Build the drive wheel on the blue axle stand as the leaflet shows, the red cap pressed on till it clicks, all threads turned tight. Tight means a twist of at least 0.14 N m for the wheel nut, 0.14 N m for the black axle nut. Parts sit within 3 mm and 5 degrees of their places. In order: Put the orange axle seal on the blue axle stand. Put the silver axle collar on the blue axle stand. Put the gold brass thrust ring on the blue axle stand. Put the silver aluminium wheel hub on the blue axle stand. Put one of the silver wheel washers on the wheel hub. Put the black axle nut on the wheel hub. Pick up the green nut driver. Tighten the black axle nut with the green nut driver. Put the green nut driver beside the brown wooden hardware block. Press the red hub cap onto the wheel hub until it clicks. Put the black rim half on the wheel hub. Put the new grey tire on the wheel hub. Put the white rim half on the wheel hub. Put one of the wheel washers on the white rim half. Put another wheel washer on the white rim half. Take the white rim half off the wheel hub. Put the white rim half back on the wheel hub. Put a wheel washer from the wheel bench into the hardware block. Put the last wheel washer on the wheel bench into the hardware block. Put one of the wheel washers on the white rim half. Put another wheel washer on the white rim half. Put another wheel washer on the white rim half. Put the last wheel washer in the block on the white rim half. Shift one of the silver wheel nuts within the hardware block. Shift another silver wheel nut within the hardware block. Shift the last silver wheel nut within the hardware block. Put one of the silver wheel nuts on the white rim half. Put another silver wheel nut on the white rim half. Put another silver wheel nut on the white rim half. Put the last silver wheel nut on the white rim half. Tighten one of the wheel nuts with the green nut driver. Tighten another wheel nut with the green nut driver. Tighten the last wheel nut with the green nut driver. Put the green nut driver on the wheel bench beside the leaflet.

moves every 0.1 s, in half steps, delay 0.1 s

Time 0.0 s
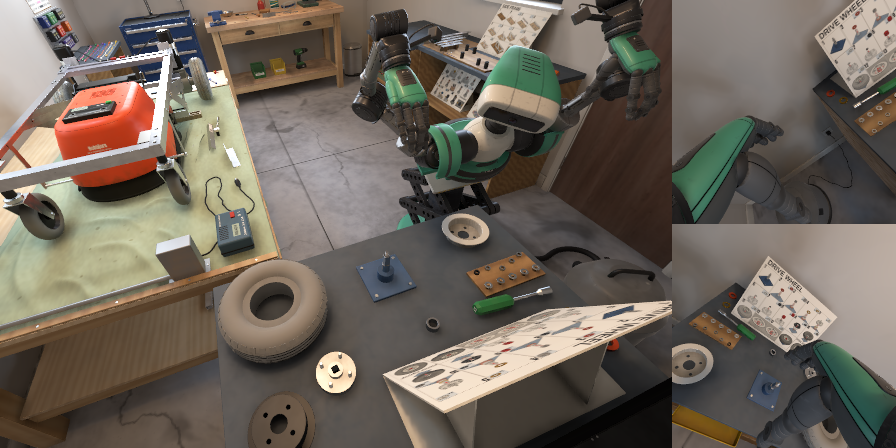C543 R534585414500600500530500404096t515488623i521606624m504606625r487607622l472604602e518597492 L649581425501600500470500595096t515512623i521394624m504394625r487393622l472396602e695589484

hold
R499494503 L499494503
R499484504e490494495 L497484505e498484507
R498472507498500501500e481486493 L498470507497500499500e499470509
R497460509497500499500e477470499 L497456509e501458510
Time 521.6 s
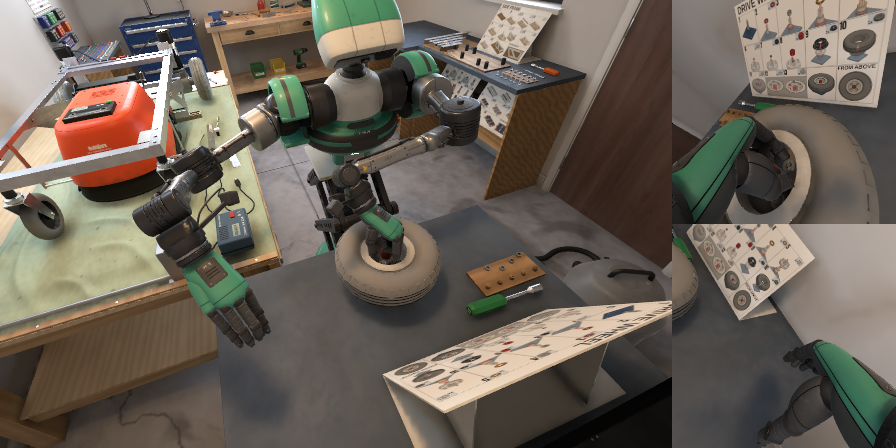C543 R449621325500600500574500433095t515492624i521602626m504602625r488603622l473600604e404600415 L517644370495598479409504541006t515469625i515438625m507457572r491460565l479461559e568590434

hold
L500500500
hold
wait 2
Lt500499500i500501500
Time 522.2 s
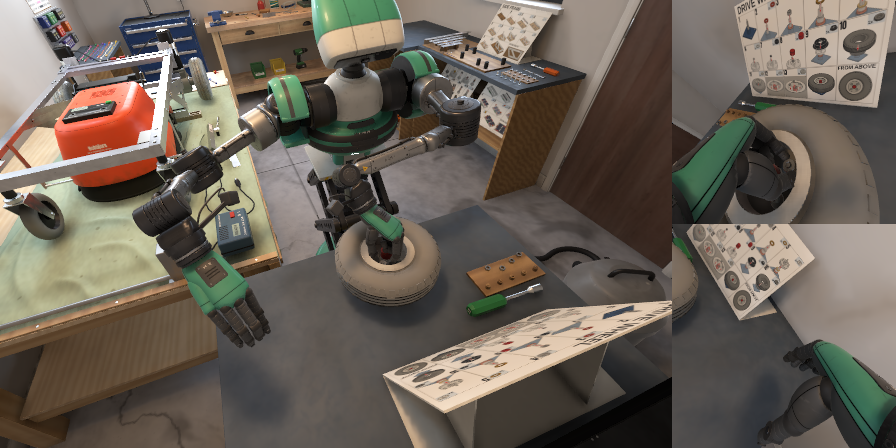C543 R449621325500600500574500433095t515492624i521602626m504602625r488603622l473600604e404600415 L517644370495598479409504540006t515469625i515438625m507457572r491460565l479461559e568590434

Lt500501500i500501500
Li500499500
Lt500502500i500498500
Lt500503500i500497500
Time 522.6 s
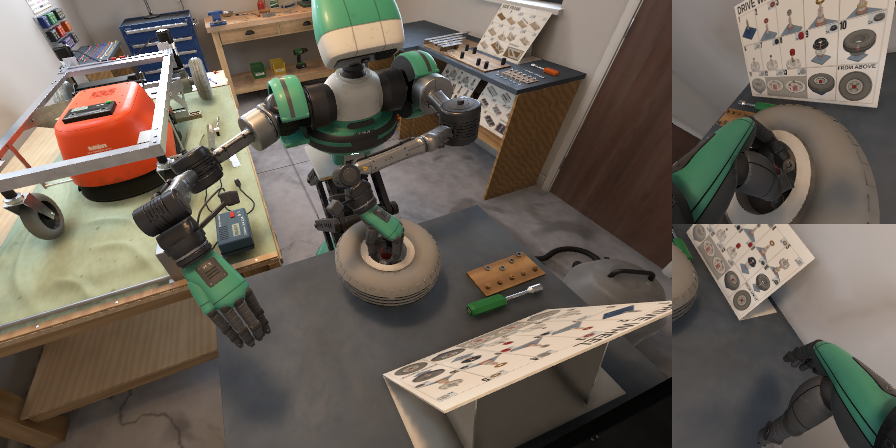C543 R449621325500600500574500433095t515492624i521602626m504602625r488603622l473600604e404600415 L517644370495598479409504540007t515469625i515437625m507457572r491460565l479461559e568590434

hold
Li500499500
Lt500502500
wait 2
L499494502
L499488502
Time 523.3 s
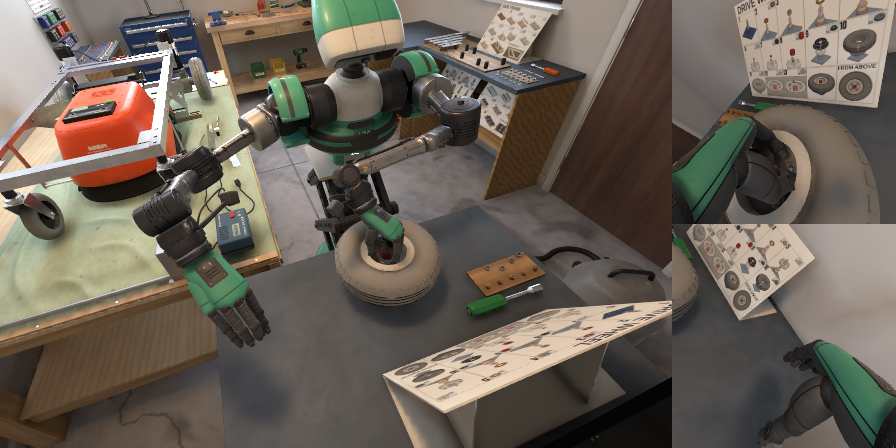C543 R449621325500600500574500433095t515492624i521602626m504602625r488603622l473600604e404600415 L517644370495598479409504540011t515472624i515435625m507457572r491460565l479461559e568590434

L500476500
L500468500m500500501
L502464501r500500501l500500501
L501466503t500499500
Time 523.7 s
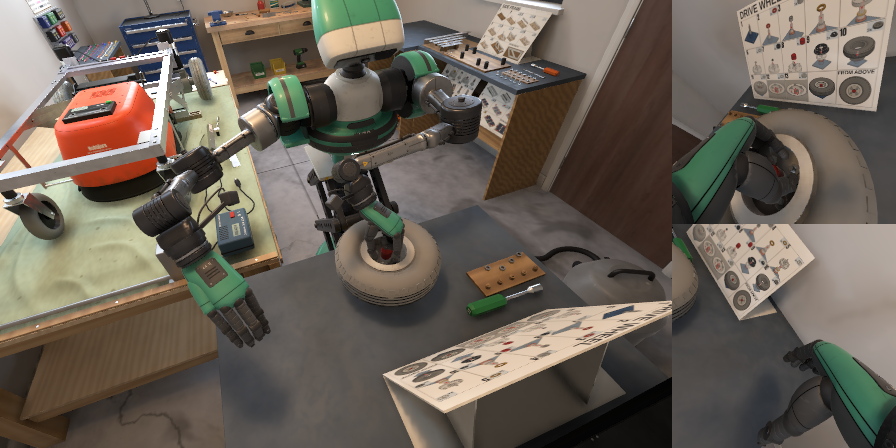C543 R449621325500600500574500433095t515492624i521602626m504602625r488603622l473600604e404600415 L517640370495598479409504541012t515473625i515435625m507457573r491460565l479461559e569588434

L499474502m500500501
hold
L500496500
hold
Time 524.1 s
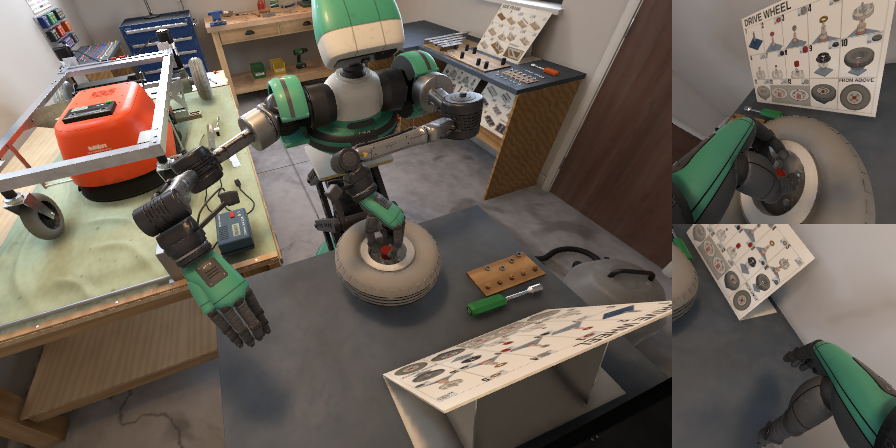C543 R449621325500600500574500433095t515492624i521602626m504602625r488603622l473600604e404600415 L517635370495598479409504540011t515472625i515435625m507457574r491460566l479461559e569586434

hold
Lt500501500i499498500
Lt500510502i499488502
Lt500524502i499474502
Lt500532500i499467499
Lt500530497i501473496
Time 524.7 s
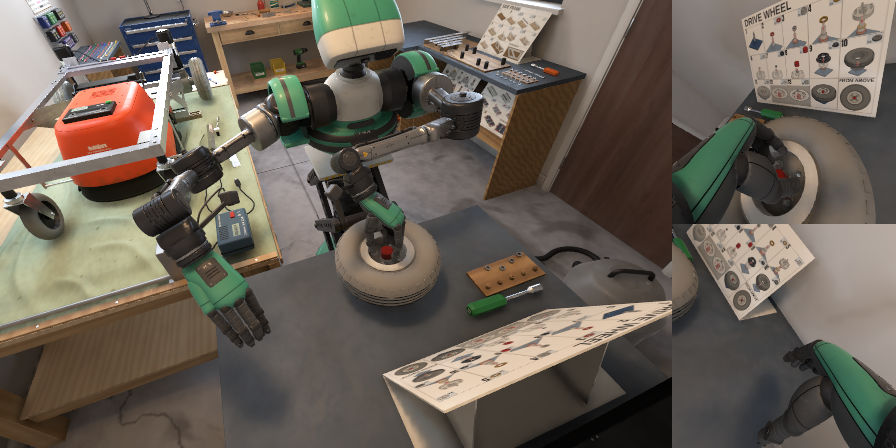C543 R449621325500600500574500433095t515492624i521602626m504602625r488603622l473600604e404600415 L517634370495598479409504540028t515482627i514421628m507457574r491460566l479461559e569586434

hold
hold
hold
hold
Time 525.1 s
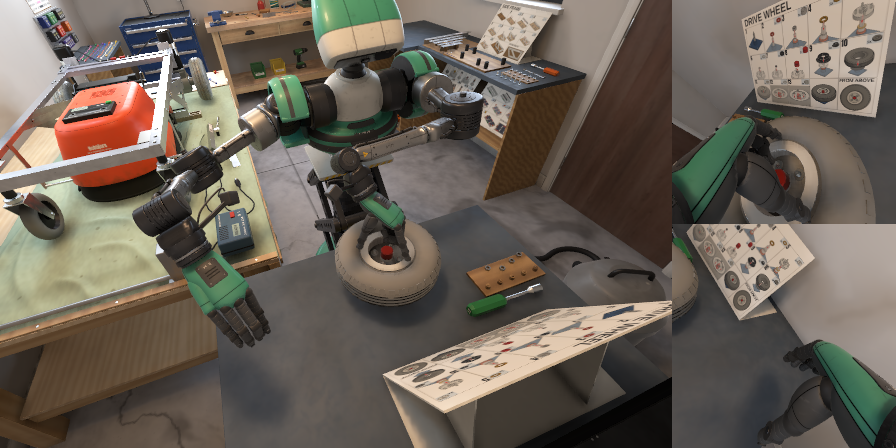C543 R449621325500600500574500433095t515492624i521602626m504602625r488603622l473600604e404600415 L517635370495598479409504540070t515511623i515396624m507457574r491460566l479461559e569586434

hold
hold
L504480502501502498500t500493502i500502501
L512460503501504498500t500487501i500508501e511476505
L533460506501512498500t501485500i500512501e538474513
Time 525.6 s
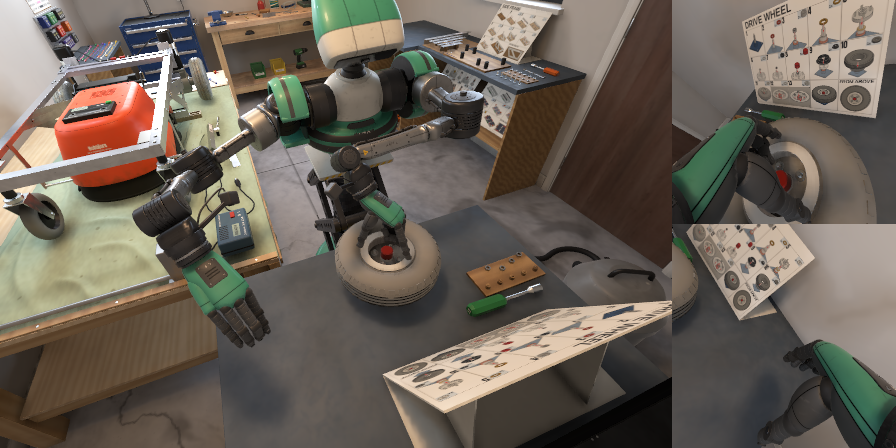C543 R449621325500600500574500433095t515492624i521602626m504602625r488603622l473600604e404601415 L518632370496598480409505541067t515508624i515397625m507457574r491460566l479461560e569586434

L554474511503520499500t500488496i500512498e570478524
L577488514504528500500t500490490i500512490
L589496517504534500500t500489484i500513483
L595500518505536498500t501491487i501511486
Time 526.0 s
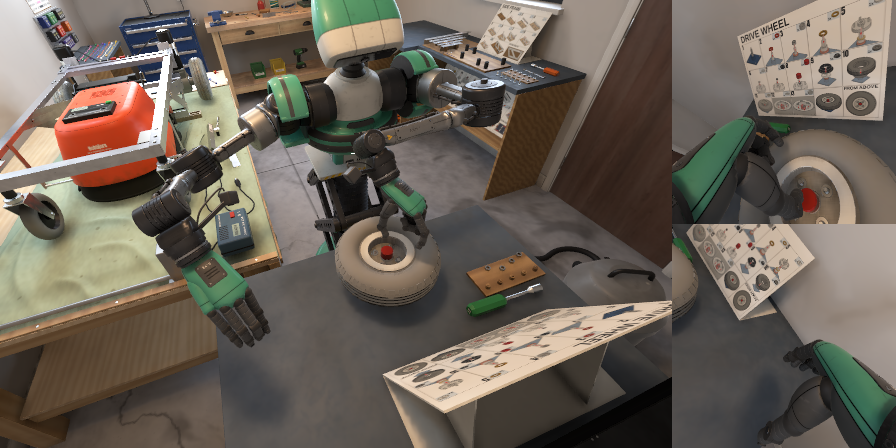C543 R449621325500600500574500433095t515492624i521602626m504602625r488603622l473600604e404600415 L530627372493598483417504555039t515490618i515416619m507457574r491460566l479461560e581581438

L595500518506536496500t501489491i501510492e597500563
L595502518506536496500t501489497i501510498e591498571
L594504520506536496500t501494499i501506500e581504573
L592508519504536495500i501505500e573510576
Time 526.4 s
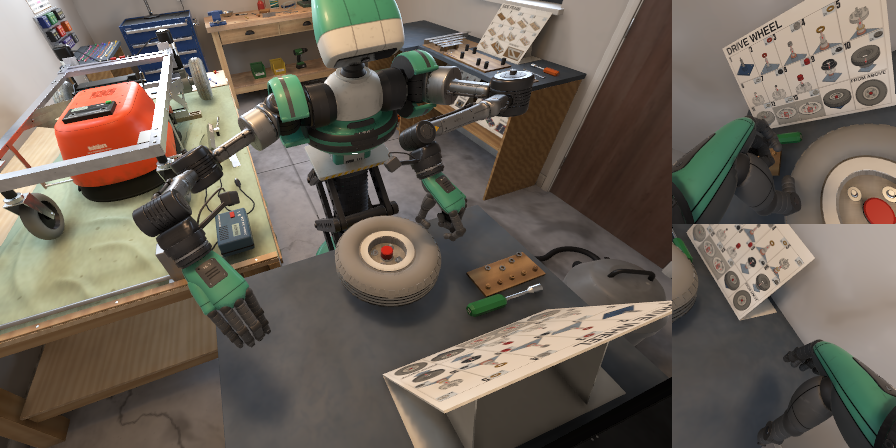C543 R449621325500600500574500433095t515492624i521602626m504602625r488603622l473600604e404600415 L549628375492599489434503575019t517477606i517430608m507457574r491460566l479461560e603581450

L590514518504536495500t500501500i501503500e567514580
L589524517504536495500t499500500i500503500e557518578
L587530516504536495500t500497500e549522576
L582538517502536495500t501496500e540522572
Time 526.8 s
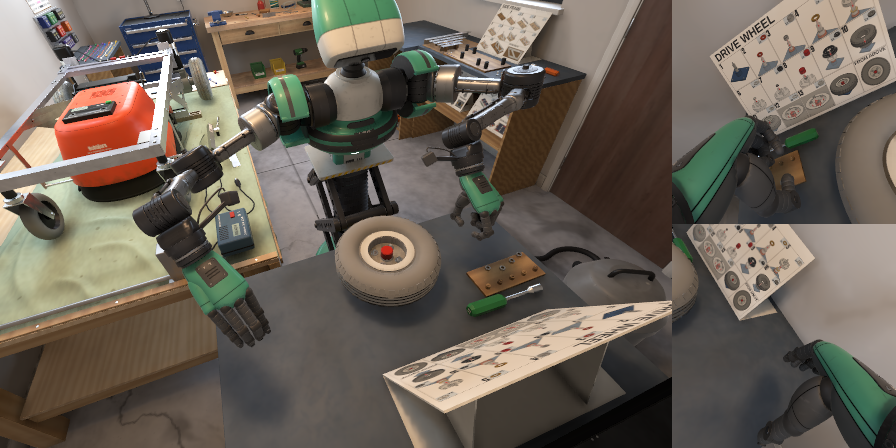C543 R449621325500600500574500433095t515492624i521602626m504602625r488603622l473600604e404600415 L568632378493600494456502590016t517476607i517434608m507457574r491460566l479461560e617584465

L580542516502536495500t500498499i500503499e532520567
L580548516502536495500t500499500i500500499
L580550516502536495500t500499500i500499500
L580552518503536493500
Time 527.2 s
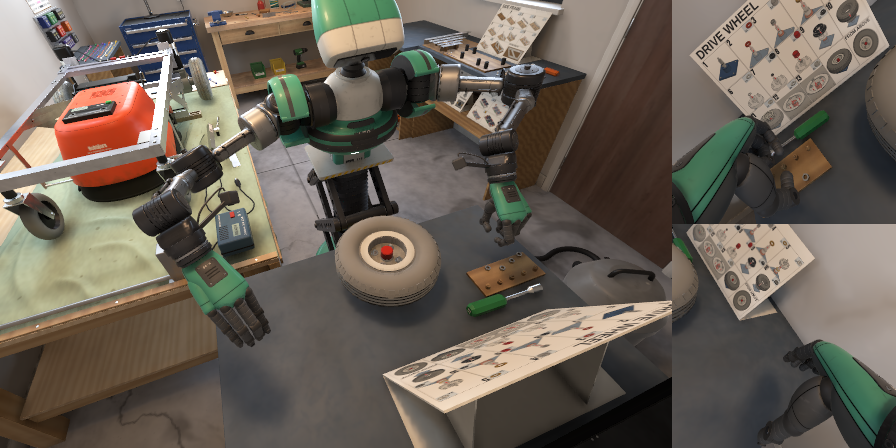C543 R449621325500600500574500433095t515492624i521602626m504602625r488603622l473600604e404600415 L585641381495600498481501598012t517473606i518435607m507457574r491460566l479461560e625589479

L578552517501534492500
L572552514501532494500
L561552511500528496500
L540550509500518496500
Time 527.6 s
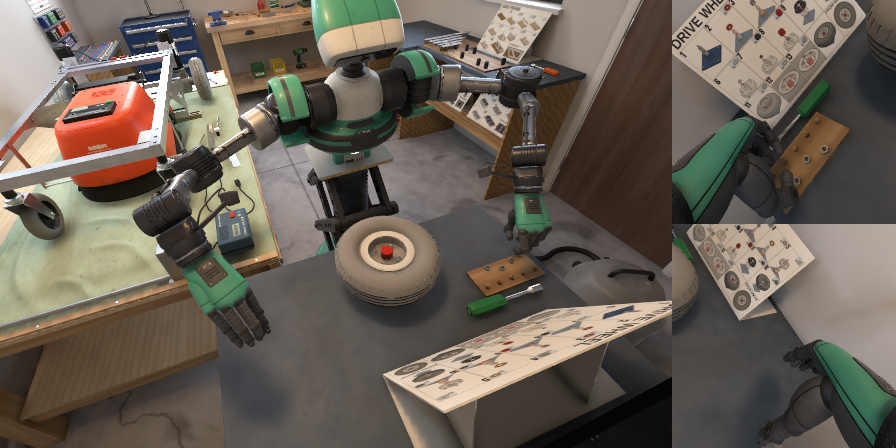C543 R449621325500600500574500433095t515492624i521602626m504602625r488603622l473600604e404600415 L601652384499600500505500600012t517472606i517434608m507457574r491460566l479461560e628593487

L518544504501508498500
L504526502
L500508500500502500500
Le501492503
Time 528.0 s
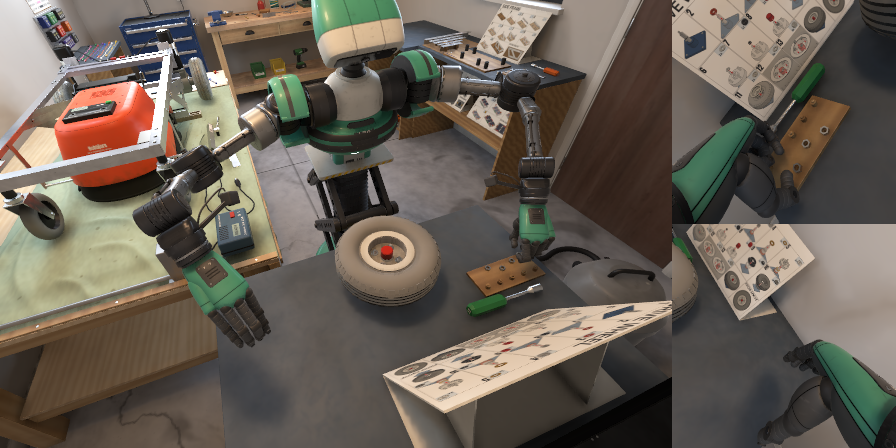C543 R449621325500600500574500433095t515492624i521602626m504602625r488603622l473600604e404600415 L604660384500600500511500599012t517472606i517434608m507457574r491460566l479461560e628596489

hold
hold
L498512499
L498526499500498500500
